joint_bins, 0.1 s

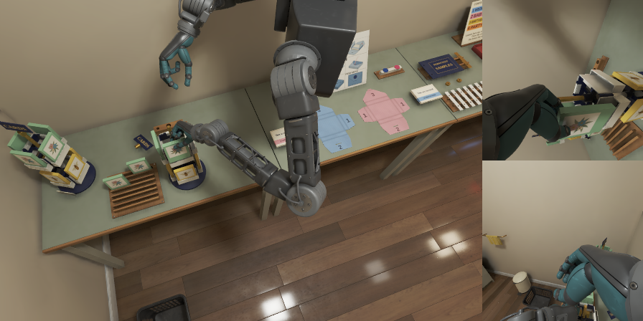R joints 73 -1 -64 106 53 -76 79, 362 256 676, -28 52 -81, 87 49 1, 19, tips 15 29 124, 23 64 125, 6 64 125, -10 41 66. L joints -32 43 1 137 14 -42 -35, 428 302 387, 61 41 -67, -56 83 0, 9, tips 15 -34 125, 24 -57 126, 6 -58 125, -10 -42 57. Torso joints 691. Base. Camera 56 804 1311, 11 -46 -88, -98 -21 -1

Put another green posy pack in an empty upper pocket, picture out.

128 128 128 128 128 128 128 52 128 128 128 128 128 128 128 128 128 128 128 128 130 126 126 127 127 128 129 0 128 128 128 128 128 128 128 128 128 128 128 128 128 128 128 128
